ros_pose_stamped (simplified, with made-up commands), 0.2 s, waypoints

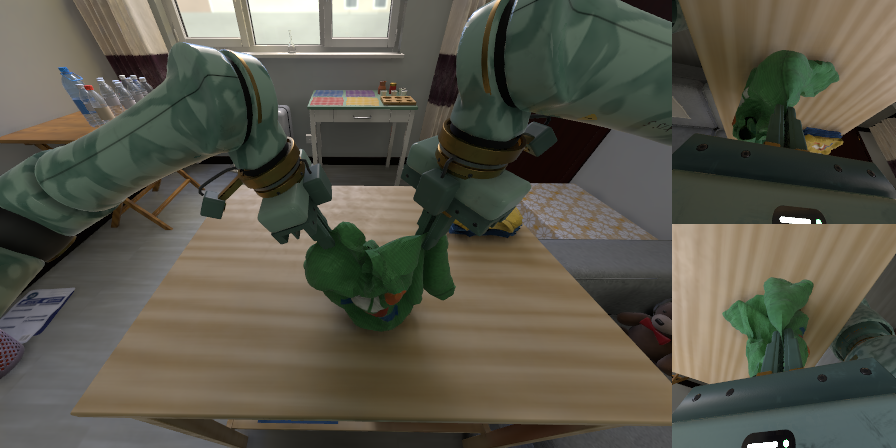R 457 -127 201, 11 4 -99, -84 -54 -11, 4. L 476 15 181, 12 -39 -91, 99 3 12, 4. Base. Head 0 41. Camera 235 0 421, 75 0 -66, 0 -100 0
right_pose: {position: {x: 0.4574, y: -0.1270, z: 0.2009}, orientation: {x: -0.876, y: 0.479, z: -0.040, w: 0.042}}
right_gripper: {position: 0.0041}
left_pose: {position: {x: 0.4764, y: 0.0146, z: 0.1810}, orientation: {x: 0.689, y: 0.693, z: -0.100, w: 0.186}}
left_gripper: {position: 0.0038}
base: {forward: 0.0000, left: 0.0000, turn_left: 0.000}
head: {pan: -0.001, tilt: 0.721}

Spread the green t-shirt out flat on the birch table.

right_pose: {position: {x: 0.4639, y: -0.1267, z: 0.2040}, orientation: {x: -0.838, y: 0.542, z: -0.047, w: 0.046}}
right_gripper: {position: 0.0071}
left_pose: {position: {x: 0.4778, y: 0.0264, z: 0.1901}, orientation: {x: 0.695, y: 0.700, z: -0.054, w: 0.156}}
left_gripper: {position: 0.0000}
base: {forward: 0.0000, left: -0.0001, turn_left: 0.000}
